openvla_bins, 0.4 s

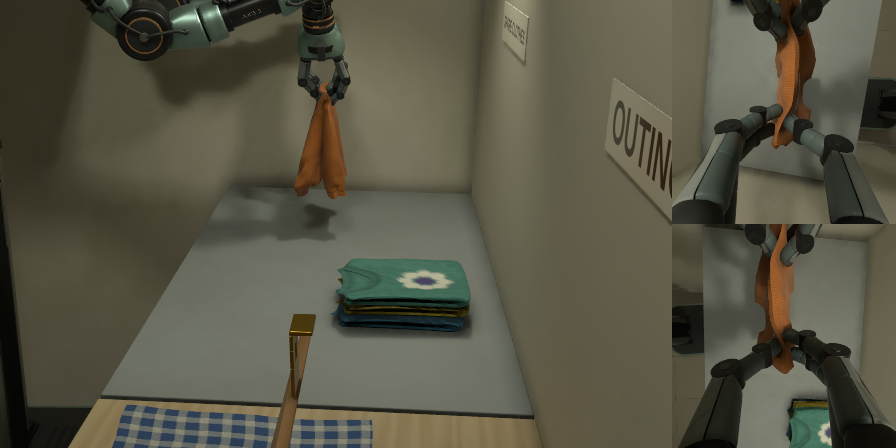R -21 -254 1738, 7 77 64, 100 -8 -1, 3, tips 0 -11 146, 12 7 148, -12 13 146. L -24 -290 1841, 9 100 -3, -100 9 1, 3, tips 0 7 146, 12 -9 148, -12 -16 146. Base. Camera 628, 2 -95 -33

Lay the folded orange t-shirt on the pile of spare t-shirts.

128 129 127 128 128 128 0 128 128 128 128 128 128 128 128 128 127 128 126 127 128 128 0 128 128 128 128 128 128 128 128 128 120 61 124
